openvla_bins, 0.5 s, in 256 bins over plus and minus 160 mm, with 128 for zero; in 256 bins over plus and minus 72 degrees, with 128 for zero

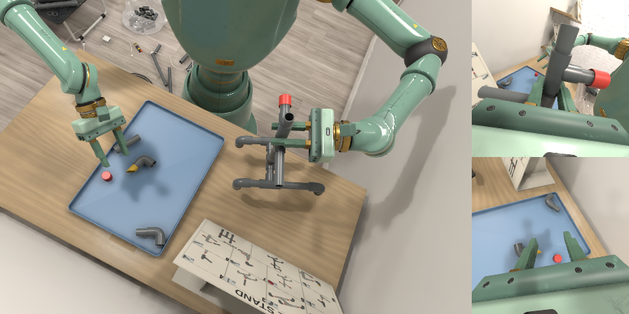R -315 -1 788, 22 86 45, -59 49 -64, 50. L 91 -51 672, -99 -4 10, 7 -95 30, 25. Base. Camera 921, 12 -36 -92

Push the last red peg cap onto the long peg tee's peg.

70 137 179 156 155 156 117 128 128 128 128 128 128 1 128 128 128
